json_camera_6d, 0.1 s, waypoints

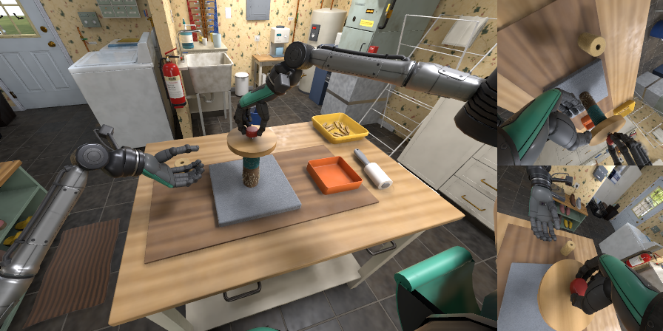R 9 -101 552, 0 75 67, -95 -21 24, 30, tips 14 25 124, 21 69 125, 4 71 126, -12 64 122, -27 66 109. L -144 -23 517, 86 -35 36, 5 -66 -75, 42, tips 15 -18 124, 21 -75 125, 4 -76 126, -12 -76 122, -27 -78 109. Base. Head -19 40. Camera 552, 1 -74 -67
{"right": {"position": [0.009, -0.101, 0.552], "rotation": [-0.316, 0.632, -0.707, -0.949, -0.208, 0.238], "gripper": 0.030, "thumb": [0.014, 0.025, 0.124], "index": [0.021, 0.069, 0.125], "middle": [0.004, 0.071, 0.126], "ring": [-0.012, 0.064, 0.122], "little": [-0.027, 0.066, 0.109]}, "left": {"position": [-0.144, -0.023, 0.517], "rotation": [-0.501, -0.663, 0.556, 0.048, -0.663, -0.747], "gripper": 0.042, "thumb": [0.015, -0.018, 0.124], "index": [0.021, -0.075, 0.125], "middle": [0.004, -0.076, 0.126], "ring": [-0.012, -0.076, 0.122], "little": [-0.027, -0.078, 0.109]}, "base": [0.000, 0.000, 0.000], "head": [-0.329, 0.698]}

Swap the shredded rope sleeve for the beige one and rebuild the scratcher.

{"right": {"position": [0.010, -0.102, 0.553], "rotation": [-0.078, 0.660, -0.747, -0.997, -0.053, 0.057], "gripper": 0.016, "thumb": [0.015, 0.038, 0.121], "index": [0.021, 0.061, 0.124], "middle": [0.004, 0.065, 0.124], "ring": [-0.012, 0.064, 0.122], "little": [-0.027, 0.066, 0.109]}, "left": {"position": [-0.144, -0.023, 0.517], "rotation": [-0.503, -0.666, 0.551, 0.057, -0.662, -0.747], "gripper": 0.042, "thumb": [0.015, -0.018, 0.124], "index": [0.021, -0.074, 0.125], "middle": [0.004, -0.075, 0.125], "ring": [-0.012, -0.076, 0.122], "little": [-0.027, -0.078, 0.109]}, "base": [0.000, 0.000, 0.000], "head": [-0.328, 0.698]}
